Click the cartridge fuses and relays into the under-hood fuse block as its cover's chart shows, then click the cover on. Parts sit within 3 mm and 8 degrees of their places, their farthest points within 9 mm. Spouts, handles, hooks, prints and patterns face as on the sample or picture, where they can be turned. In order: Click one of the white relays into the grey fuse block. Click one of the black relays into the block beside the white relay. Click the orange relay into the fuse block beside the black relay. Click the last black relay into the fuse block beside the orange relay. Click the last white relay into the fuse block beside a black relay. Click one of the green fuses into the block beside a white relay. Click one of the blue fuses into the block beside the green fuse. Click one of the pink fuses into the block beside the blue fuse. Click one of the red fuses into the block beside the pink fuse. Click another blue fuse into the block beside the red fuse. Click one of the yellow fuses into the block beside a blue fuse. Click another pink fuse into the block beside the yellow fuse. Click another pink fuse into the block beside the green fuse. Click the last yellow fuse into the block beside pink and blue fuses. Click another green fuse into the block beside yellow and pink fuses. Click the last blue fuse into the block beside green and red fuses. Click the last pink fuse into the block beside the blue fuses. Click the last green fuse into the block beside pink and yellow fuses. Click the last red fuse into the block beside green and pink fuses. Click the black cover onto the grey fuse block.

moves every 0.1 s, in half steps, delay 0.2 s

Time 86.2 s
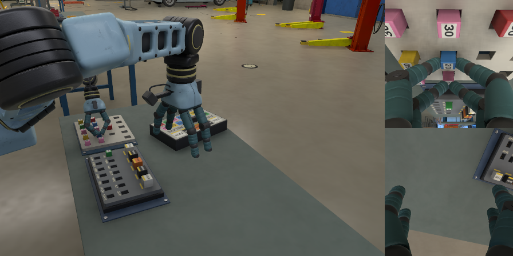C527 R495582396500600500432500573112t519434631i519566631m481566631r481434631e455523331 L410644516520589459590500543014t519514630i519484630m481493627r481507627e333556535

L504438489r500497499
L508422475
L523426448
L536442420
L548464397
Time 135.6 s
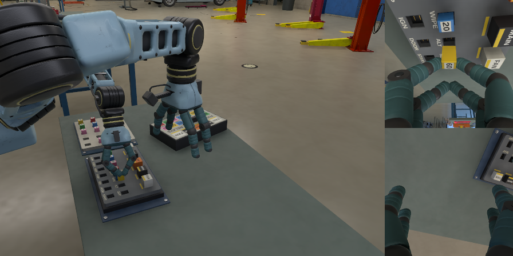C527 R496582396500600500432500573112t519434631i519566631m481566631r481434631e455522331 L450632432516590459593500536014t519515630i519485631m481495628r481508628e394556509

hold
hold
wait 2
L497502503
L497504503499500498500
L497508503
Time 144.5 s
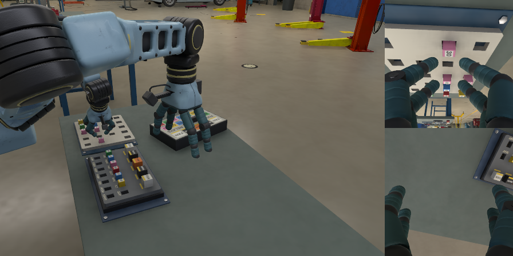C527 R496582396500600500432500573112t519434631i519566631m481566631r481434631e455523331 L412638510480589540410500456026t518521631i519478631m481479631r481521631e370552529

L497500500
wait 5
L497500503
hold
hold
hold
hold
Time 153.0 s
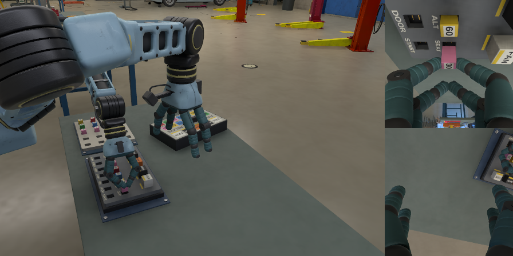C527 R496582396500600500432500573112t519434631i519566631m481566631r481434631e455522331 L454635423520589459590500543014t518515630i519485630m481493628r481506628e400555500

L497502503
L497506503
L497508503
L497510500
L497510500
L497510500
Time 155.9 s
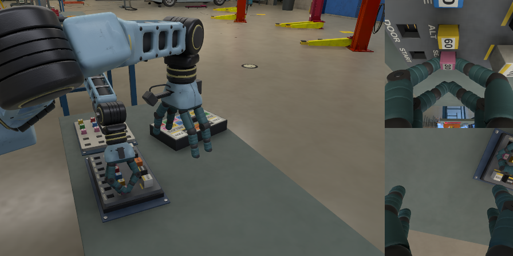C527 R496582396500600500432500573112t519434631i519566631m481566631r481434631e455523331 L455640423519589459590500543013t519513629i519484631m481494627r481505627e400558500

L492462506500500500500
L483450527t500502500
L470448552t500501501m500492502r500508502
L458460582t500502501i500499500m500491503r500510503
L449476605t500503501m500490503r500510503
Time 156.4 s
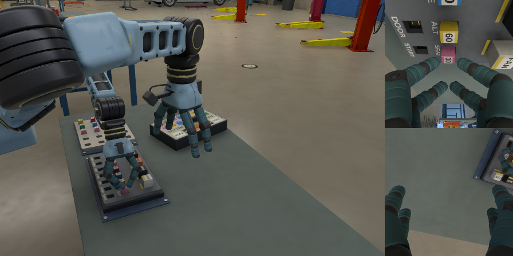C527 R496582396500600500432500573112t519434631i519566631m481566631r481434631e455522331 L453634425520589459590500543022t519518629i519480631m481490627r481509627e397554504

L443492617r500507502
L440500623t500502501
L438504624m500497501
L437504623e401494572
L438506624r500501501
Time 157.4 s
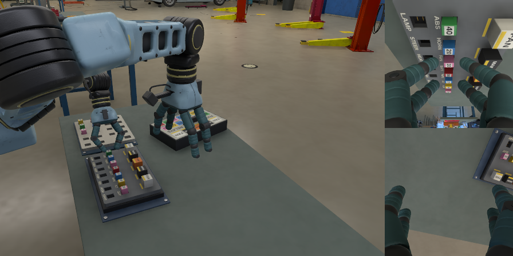C527 R496582396500600500432500573112t519434631i519566631m481566631r481434631e455523331 L431631472520589459590500543027t519522631i519479631m481479631r481521631e359551533

L438506624
L438506624
L436506625e412506502
L438506624e423504497
L441508619
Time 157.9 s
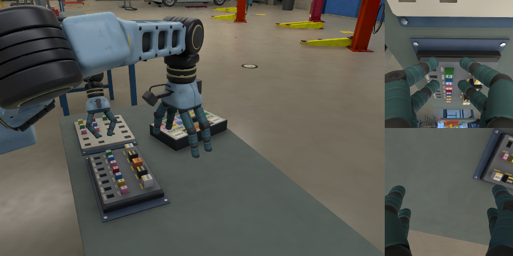C527 R495582396500600500432500573112t519434631i519566631m481566631r481434631e455523331 L419632496520589459590500543027t519522631i519479631m481478631r481521631e338553536

L445512611
L451518596
L458522582
L467524565
L473524550
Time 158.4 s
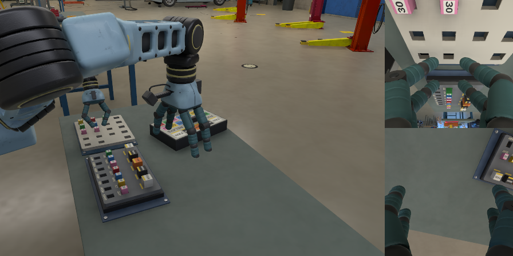C527 R495582396500600500432500573112t519434631i519566631m481566631r481434631e455523331 L408635519520589459590500543027t519522631i519479631m481478631r481521631e327555535

L484518531
L490510516
hold
hold
hold
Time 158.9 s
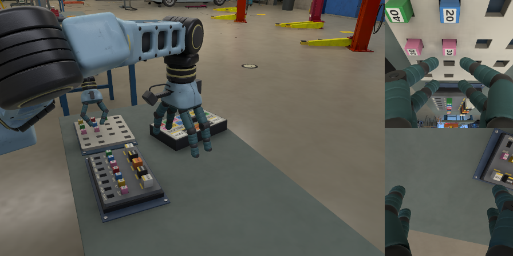C527 R495582396500600500432500573112t519434631i519566631m481566631r481434631e455523331 L404638527519589459590500543027t519522631i519479631m481478631r481521631e326557534

L499508498
L497516500
L497522500
L498522501
L500520500
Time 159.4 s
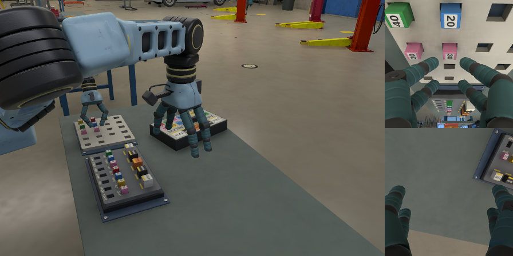C527 R495582396500600500432500573112t519434631i519566631m481566631r481434631e455523331 L404641527519589459590500543027t519522631i519479631m481478631r481521631e326557534

L499518498
hold
hold
hold
hold
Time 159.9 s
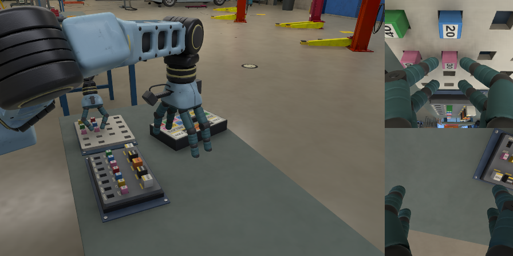C527 R495582396500600500432500573112t519434631i519566631m481566631r481434631e455523331 L404644527519589459590500543027t519522631i519479631m481478631r481521631e328558535

Lt500495500i500505500m500505500r500494500
hold
Lt500495500r500494500
Lt500498500i500502500r500498500
Lt500496499i500505499m500505499r500494498
Lt500493498i500510497m500510497r500489496
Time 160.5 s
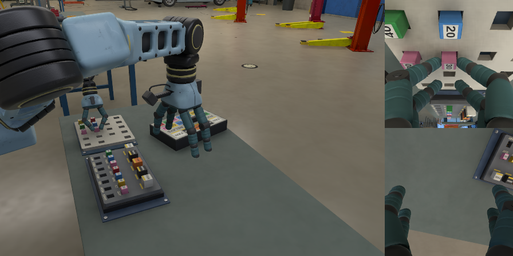C527 R495582396500600500432500573112t519434631i519566631m481566631r481434631e455523331 L404644527519589459590500543018t519517631i519483631m481483631r481516631e327558535

L499496498t500491496i500513495m500512495r500487494
L499480498t500492497r500490496
L499460498t500491497i500514495m500507497r500493497
L503434488e484474500
L506420469r500496499e486466496
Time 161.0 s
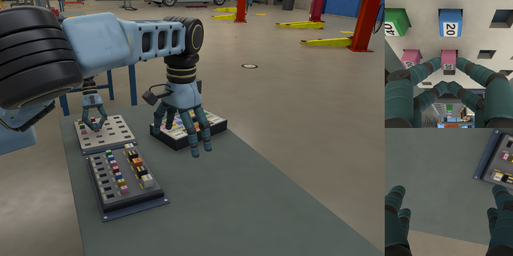C527 R495582396500600500432500573112t519434631i519566631m481566631r481434631e455523331 L404642527519589459590500543014t519515630i519484631m481492628r481505627e327558535

L515426439t500492497e492474499
L523444407e503480500
L530466384e518486503
L534484373e541490506
L536494369e555490507
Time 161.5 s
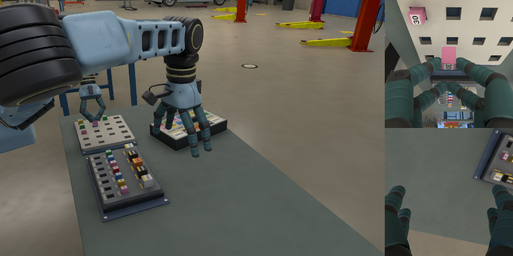C527 R495582396500600500432500573112t519434631i519566631m481566631r481434631e455522331 L408629514519589460590500543014t519515631i519485631m481493628r481505628e325553534

L535498367e565492507
L535498367e578488504
L533500368
L529502377
L528506388
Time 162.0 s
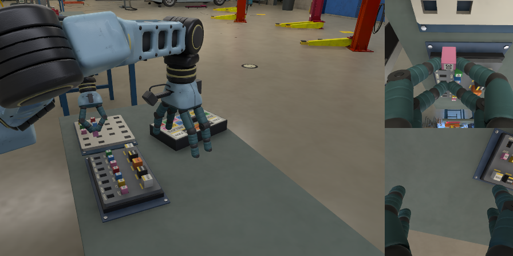C527 R495582396500600500432500573112t519434631i519566631m481566631r481434631e455523331 L416628488519590460590500543014t519515631i519485631m481493628r481505628e339550536

L523516407
L517524425
L511534453
L506536475
L500526490
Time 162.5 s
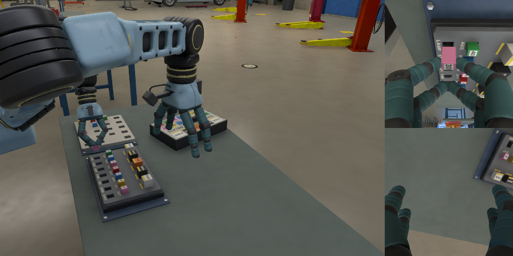C527 R496582396500600500432500573112t519434631i519566631m481566631r481434631e455523331 L421632470519589459590500543014t519515631i519485631m481493628r481505628e354551534

L497514497
hold
hold
hold
L498502501498502501500
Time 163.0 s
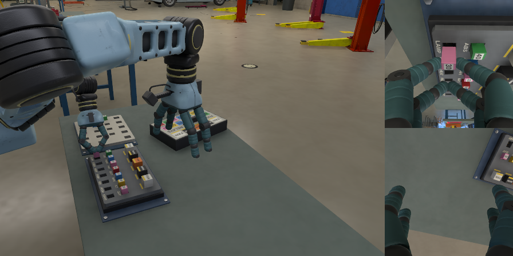C527 R495582396500600500432500573112t519434631i519566631m481566631r481434631e455523331 L421635469519589459590500543014t519515631i519485631m481493628r481505628e356552534

L498506501497502503500
L498508501
L497510500
L497510500
L497512500
hold
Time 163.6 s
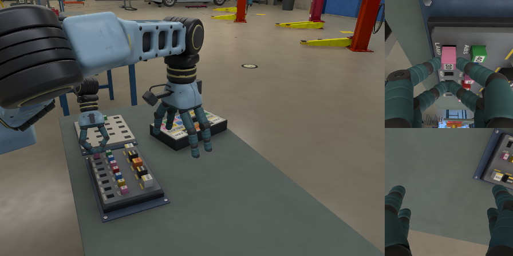C527 R496582396500600500432500573112t519434631i519566631m481566631r481434631e455523331 L421637469518589458591502542014t519515631i519485631m481493628r481505628e356554534

hold
hold
L498504501t500489496i500519492m500509496r500491496
L500508500t500479490i500533480m500523486r500477485
L500514500t500469481i500545464m500535471r500465470
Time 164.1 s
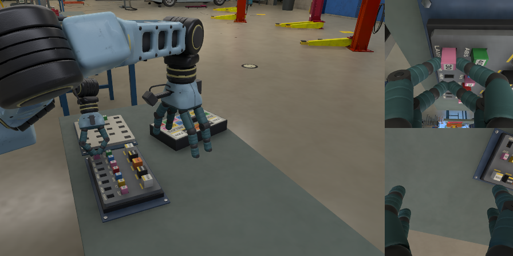C527 R495582396500600500432500573112t519434631i519566631m481566631r481434631e455523331 L421638469518589458591502542014t519514630i519485631m481493628r481505628e357554533

L500520500t500468480i500546462m500536469r500465468
L500524500e516506495
L502528499e515506496
L502524499500500500500e510510497
L500518500e506512498
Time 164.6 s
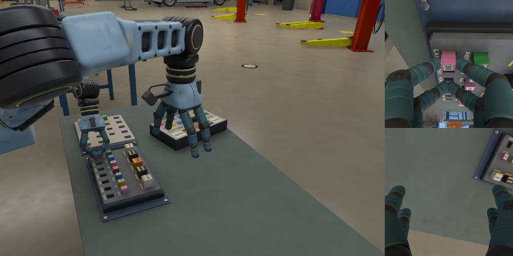C527 R495582396500600500432500573112t519434631i519566631m481566631r481434631e455523331 L421640469518589458591502542011t518513629i519485630m481494627r481503627e358555533

L498508501e502508499
L500498503e497502503
L500496503e496498501
hold
L498498501
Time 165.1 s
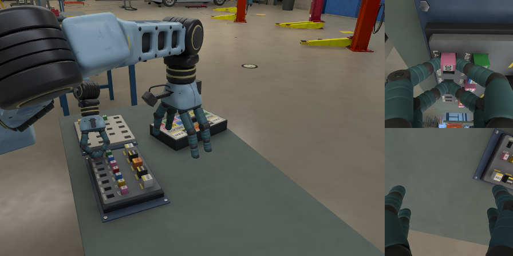C527 R495582396500600500432500573112t519434631i519566631m481566631r481434631e455523331 L421640469517589458591502542011t518513629i519485630m481494627r481503627e358555533

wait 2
L497498503t500475486i500538475m500529479r500472478
L496498501t500491496i500515494m500511494r500489494
L494498499t500501500i500499500m500499500r500501500
L494496499t500503500i500497500m500497500r500503500
L493480501t500504500i500495500m500495500r500505500
L491460505t500506501i500495500m500491502r500511502
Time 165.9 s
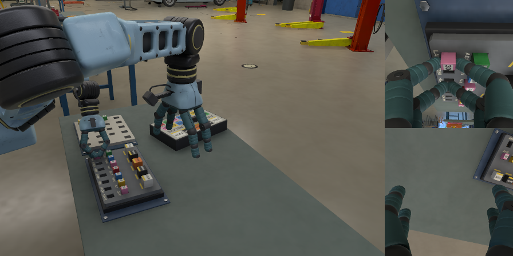C527 R496582396500600500432500573112t519434631i519566631m481566631r481434631e455523331 L421640469518589458591502542017t518516630i519483631m481492628r481506628e358555533

L481448528t500507501i500497500m500490503r500512503
L468448556t500504501m500491503r500511503
L454464586t500501500
L444480606500500500500t500499500r500504501
L437494617m500498500r500503500
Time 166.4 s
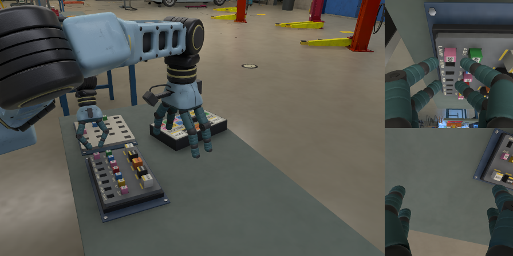C527 R496582396500600500432500573112t519434631i519566631m481566631r481434631e455523331 L417632476518589458591502542027t518522631i519479631m481481631r481518631e347551535

L434502622r500502500
L434506625
L434508625e405508484
L434508625503498500500e423504480
L434508625
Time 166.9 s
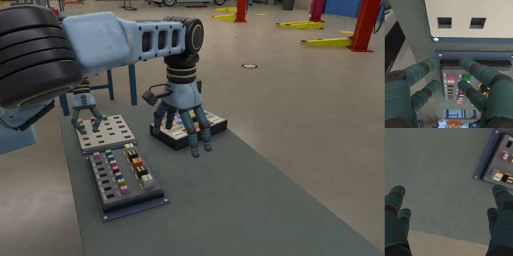C527 R495582396500600500432500573112t519434631i519566631m481566631r481434631e455523331 L404631501518589458591501542026t518521631i519479631m481479631r481521631e324553534

L434508625
L434508625
L436510618
L441514612
L447518597502500499500
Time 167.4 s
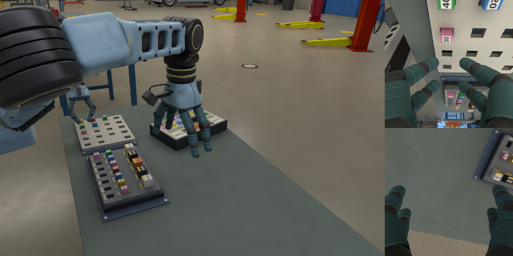C527 R495582396500600500432500573112t519434631i519566631m481566631r481434631e455523331 L393633523519589459590501543026t518521631i519479631m481479631r481521631e314554531

L455522585
L463526568
L472524551
L482518532
hold
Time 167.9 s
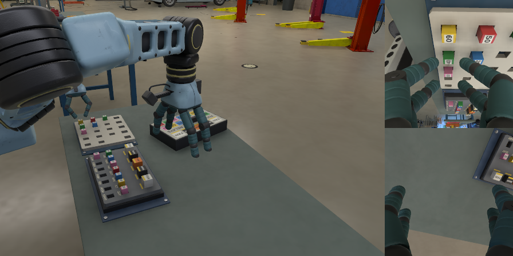C527 R495582396500600500432500573112t519434631i519566631m481566631r481434631e455523331 L383637542520589459590500543026t518521631i519479631m481479631r481521631e312556530

hold
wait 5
L500498497
hold
hold
hold
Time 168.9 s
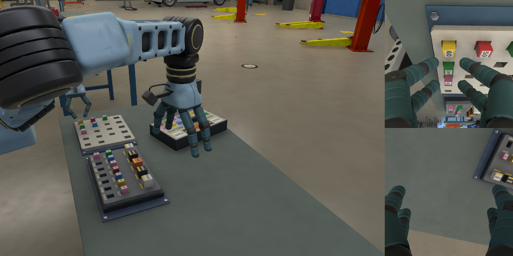C527 R495582396500600500432500573112t519434631i519566631m481566631r481434631e455523331 L382638544520589459590500543026t518521631i519479631m481479631r481521631e312557530

L499508498
L499518498
L499524498
L499524498
L499520498
L499516498
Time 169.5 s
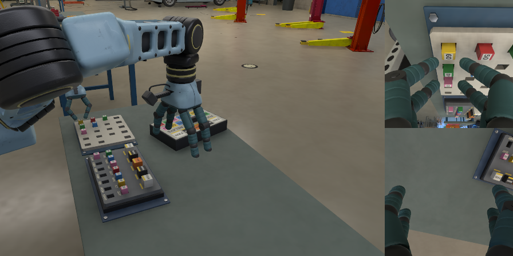C527 R495582396500600500432500573112t519434631i519566631m481566631r481434631e455523331 L382641544520589459590500543026t518521631i519479631m481479631r481521631e313557530

L499510498
hold
hold
hold
Lt500496500i500505500m500504500r500495500
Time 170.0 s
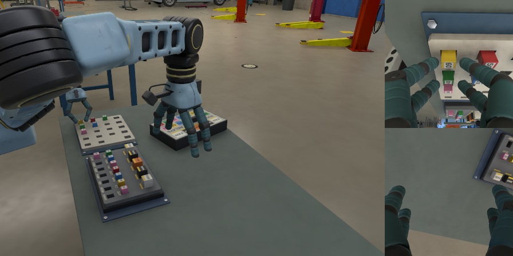C527 R495582396500600500432500573112t519434631i519566631m481566631r481434631e455523331 L382644544520589459590500543026t518521631i519479631m481479631r481521631e314558531

hold
Lt500496500m500504500
Lt500496500i500504500m500504500r500496500
Lt500498499i500504499m500504499r500496499
Lt500495498i500509497m500508497r500491497
L499496498t500492497i500513495m500511495r500488495
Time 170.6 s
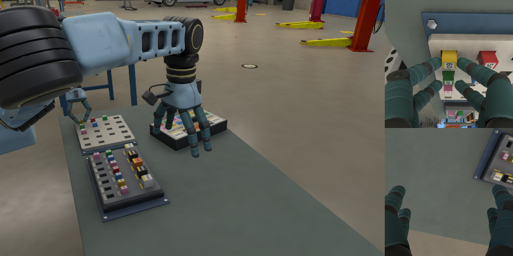C527 R495582396500600500432500573112t519434631i519566631m481566631r481434631e455523331 L382644544520589459590500543017t518517631i519484631m481484631r481516631e314558531

L499480498
L499460496m500507498
L504434486i500512495r500497499e479482493
L512420473
L528426442
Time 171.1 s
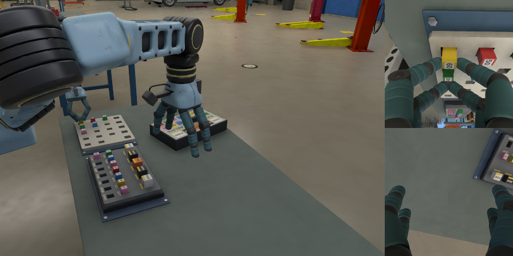C527 R495582396500600500432500573112t519434631i519566631m481566631r481434631e455523331 L382640544520589459590500543014t518516630i519485631m481493627r481506627e312557530

L541444413
L552466392
L557484383
Re498500501 L559494378e532490515
L561498374
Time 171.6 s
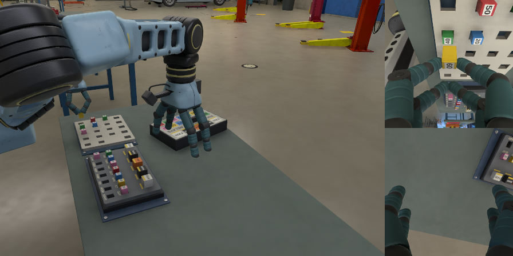C527 R495582396500600500432500573112t519434631i519566631m481566631r481434631e455522331 L389628530519590460590500543014t518516630i519485630m481493628r481507628e310554529

L559498376
L558498374
L559498376
L561500374e595486519
L561500374
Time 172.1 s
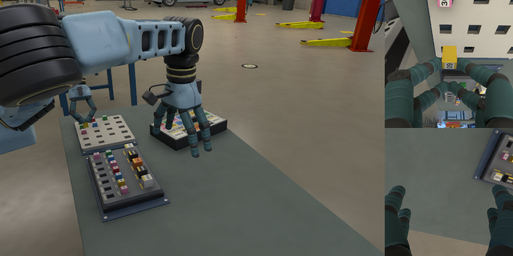C527 R495582396500600500432500573112t519434631i519566631m481566631r481434631e455522331 L402628505519590460590500543014t518516630i519485630m481493628r481507628e321552533

L561500374
L559498376
L558500377
L554502385
L549508394e616494479
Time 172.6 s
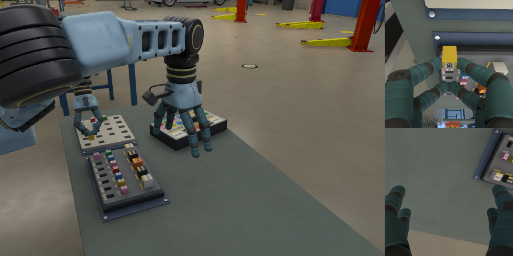C527 R495582396500600500432500573112t519434631i519566631m481566631r481434631e455523331 L415628481519590460590500543014t518516630i519485630m481493628r481507628e344549535

L541516413
L532526431
L519534454
L508536475
L502526490
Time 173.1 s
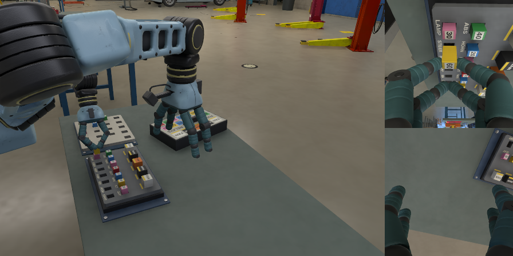C527 R496582396500600500432500573112t519434631i519566631m481566631r481434631e455522331 L424631462519589460590500543014t518516630i519485630m481493628r481507628e363550531

hold
hold
L497502500
hold
hold
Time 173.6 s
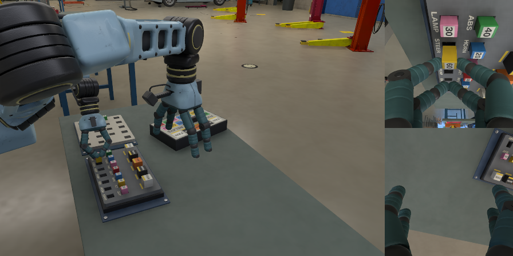C527 R495582396500600500432500573112t519434631i519566631m481566631r481434631e455522331 L425635461519589459590500543014t518516630i519485630m481493628r481507628e365552531

L497502500
L496506498498500501500
L496508498
L497510500
L498512501
L498512501
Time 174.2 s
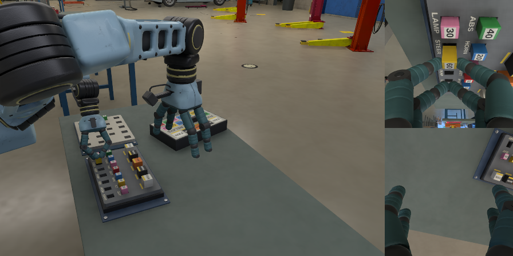C527 R496582396500600500432500573112t519434631i519566631m481566631r481434631e455522331 L425636460519589459590501543014t518516630i519485630m481493628r481507628e365553531

hold
hold
L497502500
hold
hold
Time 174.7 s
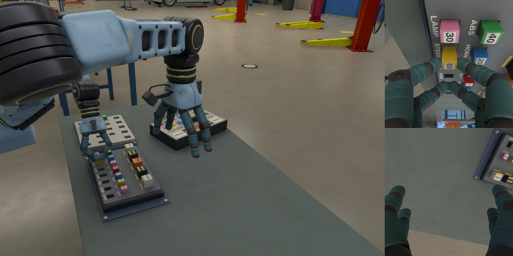C527 R495582396500600500432500573112t519434631i519566631m481566631r481434631e455522331 L425638460519589459590501543014t518516630i519486630m481493628r481507628e366554530

L497504500t500484493i500524488m500514492r500485492
L500508500t500474486i500538474m500528479r500471479
L500514500t500468480i500544464m500535470r500465470
L500520500i500545464
L500526500i500545463
L500528500t500470482
L500526500
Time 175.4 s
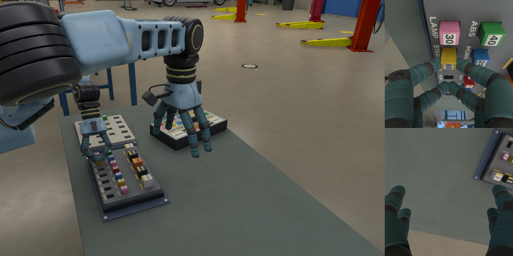C527 R495582396500600500432500573112t519434631i519566631m481566631r481434631e455522331 L425639460519589459590501543011t518513629i519486630m481495627r481504627e367555530

L500516500
L498506501
L498498501
L498496501
L498496501
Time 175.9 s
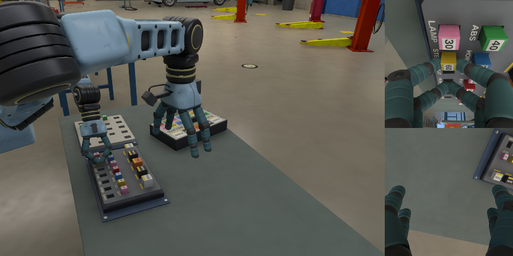C527 R495582396500600500432500573112t519434631i519566631m481566631r481434631e455522331 L425640460519589459590501543011t518513629i519486630m481495627r481504627e367555530

hold
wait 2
Lt500476487i500537475m500527479r500473479
L496498501t500491496i500514494m500510494r500490494
Lt500501500i500499500m500499500r500501500
L494494499t500503500i500497500m500497500r500503500
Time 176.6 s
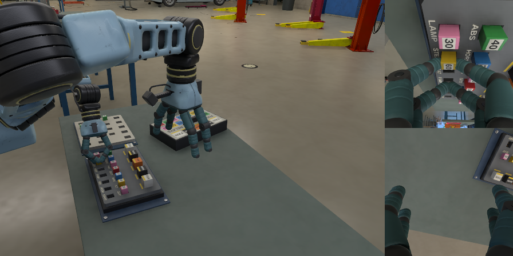C527 R495582396500600500432500573112t519434631i519566631m481566631r481434631e455522331 L425640460519589458590501543012t518514629i519485630m481495627r481505627e366555530

L494478499t500504500i500496500m500496500r500504500
L494460505t500503500
L489448532
L484448564t500501501i500498500m500493502r500508502e437470520
L479464596t500502501i500498500m500491503r500510503
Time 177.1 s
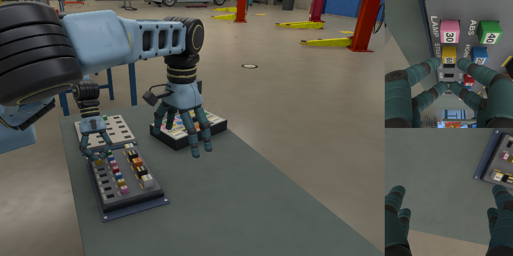C527 R496582396500600500432500573112t519434631i519566631m481566631r481434631e455522331 L425635462519589459590501543022t518519629i519481631m481490627r481509627e364553531

L474480618m500490503r500510503
L471494631500500500500t500502501i500498500r500507502
L471500636m500495501r500505501
L469504637m500497501r500503501
L469506637
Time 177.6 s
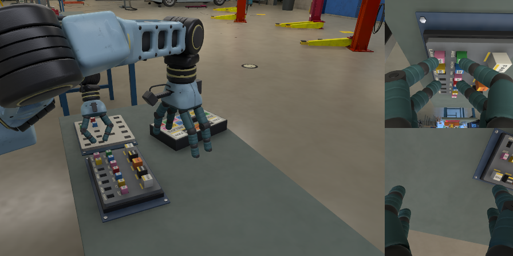C527 R495582396500600500432500573112t519434631i519566631m481566631r481434631e455522331 L420631484520589459590500543026t518521631i519478631m481480630r481520630e345551535

L470508639t501501500
L470508639
L469506640e469502497
L469506640e479506499
L470506639e489506499
